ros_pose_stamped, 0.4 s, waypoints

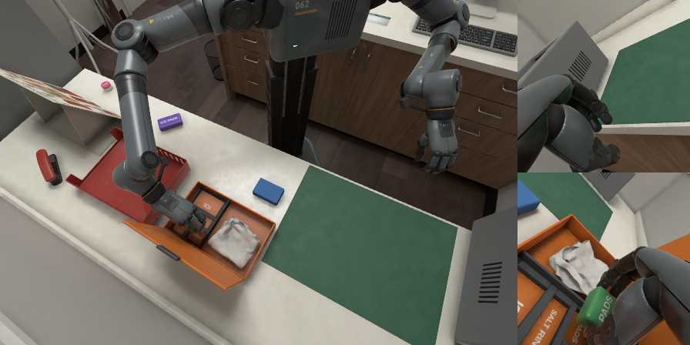R 501 -484 89, 22 3 -98, 66 74 17, 44, tips 17 16 123, 26 76 125, 6 76 125, -13 42 57. L 497 227 129, 18 -2 -98, -98 9 -18, 27, tips 17 -25 123, 25 -68 124, 6 -69 125, -15 -69 121. Base. Camera 747 -298 800, -45 5 -89, 22 97 -5
right_pose: {position: {x: 0.5006, y: -0.4844, z: 0.0889}, orientation: {x: 0.360, y: 0.926, z: 0.052, w: 0.097}}
right_gripper: {position: 0.0439}
right_thumb: {thumb_x: 0.0168, thumb_y: 0.0157, thumb_z: 0.1232}
right_index: {index_x: 0.0262, index_y: 0.0763, index_z: 0.1246}
right_middle: {middle_x: 0.0056, middle_y: 0.0758, middle_z: 0.1246}
right_ring: {ring_x: -0.0135, ring_y: 0.0420, ring_z: 0.0567}
left_pose: {position: {x: 0.4974, y: 0.2267, z: 0.1289}, orientation: {x: -0.669, y: 0.737, z: -0.070, w: 0.059}}
left_gripper: {position: 0.0270}
left_thumb: {thumb_x: 0.0168, thumb_y: -0.0252, thumb_z: 0.1235}
left_index: {index_x: 0.0255, index_y: -0.0684, index_z: 0.1244}
left_middle: {middle_x: 0.0056, middle_y: -0.0688, middle_z: 0.1246}
left_ring: {ring_x: -0.0145, ring_y: -0.0687, ring_z: 0.1207}
base: {forward: 0.0000, left: 0.0000, turn_left: 0.000}

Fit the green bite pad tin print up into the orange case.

right_pose: {position: {x: 0.5092, y: -0.4933, z: 0.0792}, orientation: {x: 0.363, y: 0.925, z: 0.051, w: 0.098}}
right_gripper: {position: 0.0289}
right_thumb: {thumb_x: 0.0178, thumb_y: 0.0313, thumb_z: 0.1209}
right_index: {index_x: 0.0252, index_y: 0.0685, index_z: 0.1236}
right_middle: {middle_x: 0.0056, middle_y: 0.0675, middle_z: 0.1225}
right_ring: {ring_x: -0.0134, ring_y: 0.0420, ring_z: 0.0567}
left_pose: {position: {x: 0.4981, y: 0.2272, z: 0.1283}, orientation: {x: -0.669, y: 0.737, z: -0.070, w: 0.058}}
left_gripper: {position: 0.0273}
left_thumb: {thumb_x: 0.0167, thumb_y: -0.0249, thumb_z: 0.1235}
left_index: {index_x: 0.0257, index_y: -0.0679, index_z: 0.1245}
left_middle: {middle_x: 0.0056, middle_y: -0.0683, middle_z: 0.1244}
left_ring: {ring_x: -0.0147, ring_y: -0.0680, ring_z: 0.1207}
